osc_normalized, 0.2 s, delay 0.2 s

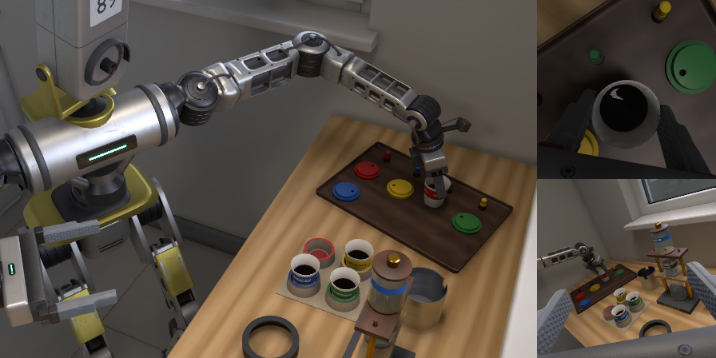R 434 -141 389, 23 97 -7, 96 -24 -14, 110. L 355 676 68, 18 26 -95, 83 -56 1, 58. Base. Camera 1036 -279 1025, -62 43 -65, 57 82 0

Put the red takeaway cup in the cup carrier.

[0.000, 0.000, 0.000, 0.000, 0.000, 0.000, -1.00, -0.017, -0.194, 0.033, 0.000, -0.001, 0.014, 0.00, 0.000, 0.000, 0.000]
